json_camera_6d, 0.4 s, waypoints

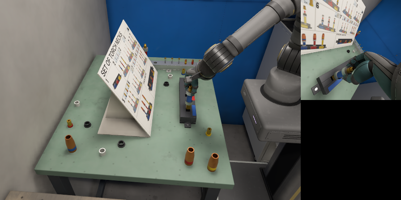R 144 -34 815, 0 76 65, -26 -62 74, 18, tips 12 23 104, 20 55 105, 4 52 105. Base. Camera 627, 0 -77 -64
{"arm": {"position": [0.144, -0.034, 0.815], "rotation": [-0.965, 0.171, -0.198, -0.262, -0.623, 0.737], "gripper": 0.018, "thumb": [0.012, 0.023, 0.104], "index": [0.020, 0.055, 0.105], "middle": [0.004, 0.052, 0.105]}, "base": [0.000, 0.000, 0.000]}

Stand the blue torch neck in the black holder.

{"arm": {"position": [0.144, -0.032, 0.815], "rotation": [-0.965, 0.171, -0.198, -0.262, -0.621, 0.739], "gripper": 0.003, "thumb": [0.014, 0.040, 0.099], "index": [0.019, 0.044, 0.102], "middle": [0.005, 0.046, 0.103]}, "base": [0.000, 0.000, 0.000]}
